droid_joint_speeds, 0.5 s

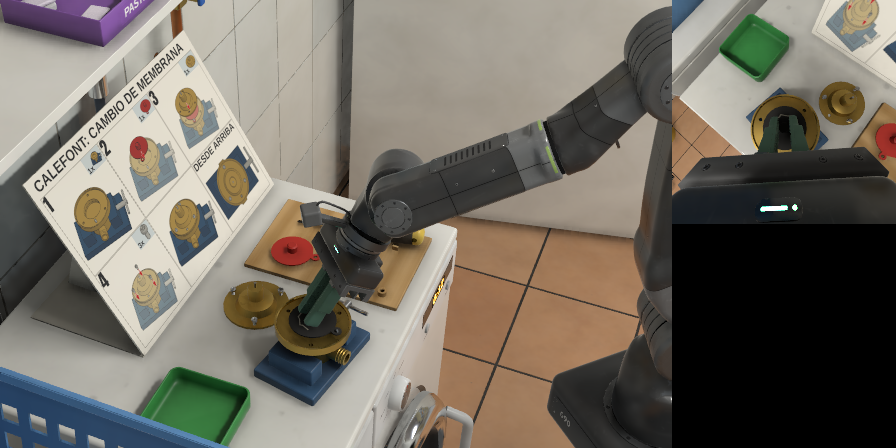R joints 23 21 95 17 35 150, 525 -220 95, 52 -3 -85, -6 -100 0, 15. Torso joints 356. Camera 923 725 1152, -31 -68 -66, -91 40 1

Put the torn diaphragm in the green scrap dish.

[-0.10, 0.10, -0.30, -0.07, 0.20, 0.09, 1.00, 0.000]
